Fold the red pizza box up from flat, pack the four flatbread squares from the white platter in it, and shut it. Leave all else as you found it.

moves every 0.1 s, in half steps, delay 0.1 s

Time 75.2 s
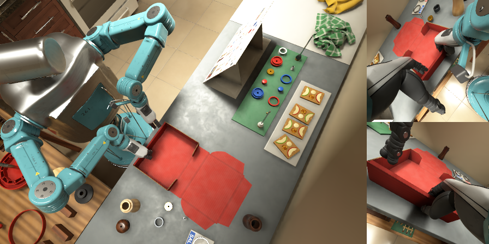C568 R436742309511598513578500437003t516539622i523556624m505559623e380667258 L440715341474592529435461566096t515512623i521396625m504394625e464650411

hold
hold
Ri495480490
hold
hold
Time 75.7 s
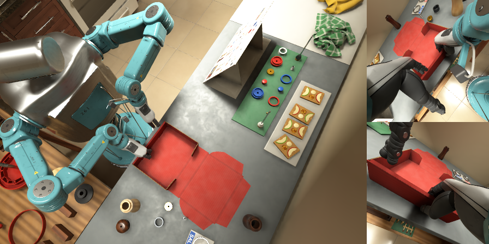C568 R435742309511598513578500437003t516539623i521557624m505558623e380667258 L439715342474592529435461566096t515512623i521396625m504394625e464651411

Ri499481491m500492496
hold
hold
hold
hold
L503502499500502500500
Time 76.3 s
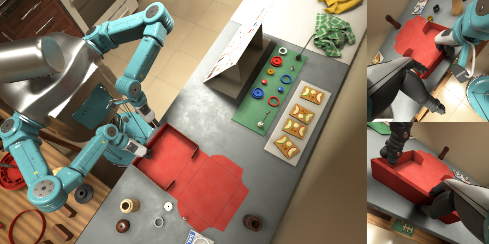C568 R435742309511598513578500437003t517539623i522557624m505558623e380667258 L440715341474592529435461566096t515512623i521396625m504394625e464651411

R500504500t508521490i498485493m500495498 L516516493500514500500
R500506500t507517493i498488494m500496498 L528532489500524500500
Rt507514495i498490496m499497499 L521540492500518500500
R500502500t506511496i498491496m499498499 L507538497
Rt505510496i498492497m500499499 L499528502
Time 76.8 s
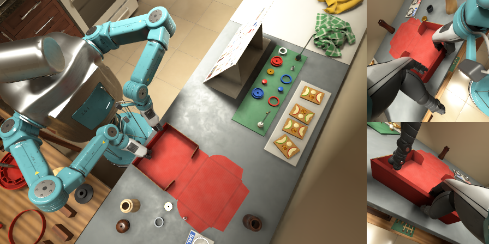C568 R436743309511598513578500437005t517538623i521557624m504558623e380668258 L444723340477592532444461573096t515512623i521396625m504394625e466656411

Rt505509497i499493498 L497520501
Rt504508498i499494498m500499500 L500516500
Ri500493498m500498500 L499518502
L498522503m501497501
Rm500497499 L497526505m501495501
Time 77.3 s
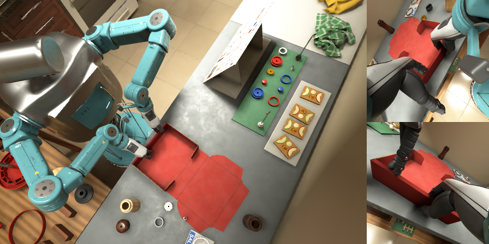C568 R435743309511598513578500437006t517538623i521558625m504559624e380668258 L444725339479593530443464574096t515512623i521396625m503398624e466657411

Rt503508497i499492497
Li500497499m502492501
Lm502491502
Li500496498m502489501
Rt503507498 Lm502488501
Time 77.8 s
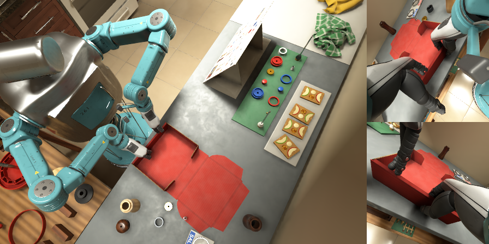C568 R435743309511598513578500437005t517538623i520558625m504559624e380668258 L444725339481594529442466574096t515512623i521395625m504400625e466657411

Lm502487501
Lm502486500
Li500497499m503485500
Li500497499m503484499
Li500498499m503483498
Lm503482498
Rt502507498 L497524505t500498501i500501500m502486499
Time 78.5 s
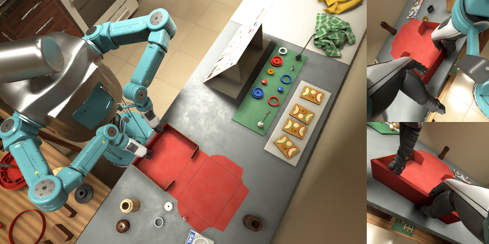C568 R435743309511598513578500437005t517538623i520558625m504559624e380668258 L444725339481594528442466574096t515512623i521397625m504399626e466657411

Rt502515494i500487495m500494498 L492502505509502508500t500490502i500503500m501500500
Rt503523490i499481492m500491496e500496500 L486466503512504507500m500502500e492476490
Rt504524489 L505440503505498510500t500493501m500503499e493470515
Ri500482492 L539432506493486515500m500503499
Rt505525489 L567458509484476518500i501496498m500504499
